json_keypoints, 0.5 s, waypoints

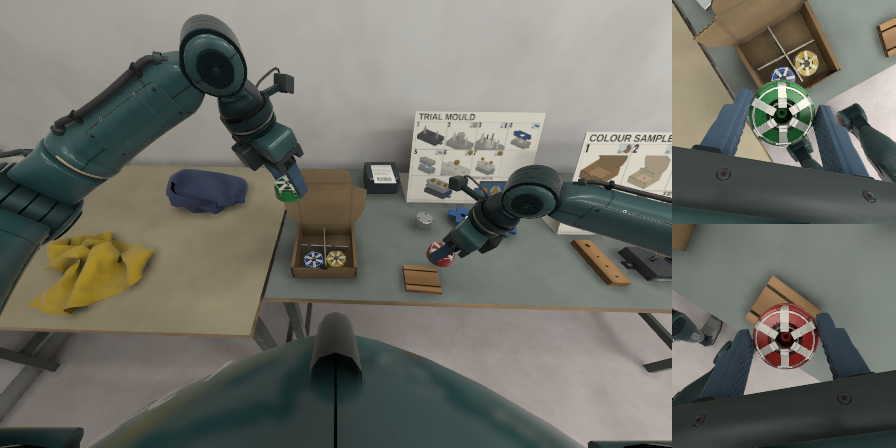R 419 -239 136, 23 22 -95, 68 -74 0, 56. L 460 87 289, 24 -22 -95, -68 -73 0, 55. Base. Head 0 46. Camera 109 0 535, 70 0 -72, 0 -100 0
{"right": {"points": [390.6, -264.6, 249.9, 393.0, -210.6, 136.2, 444.3, -266.5, 136.1]}, "left": {"points": [431.1, 113.2, 402.6, 434.0, 59.0, 289.1, 485.1, 114.3, 289.0]}, "base": [0.0, 0.0, 0.000], "head": [-0.001, 0.801]}

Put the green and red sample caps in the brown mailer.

{"right": {"points": [391.0, -264.7, 249.9, 394.6, -212.2, 136.2, 443.4, -265.2, 136.1]}, "left": {"points": [492.8, 46.0, 215.0, 498.3, -7.7, 102.0, 546.3, 45.2, 101.8]}}
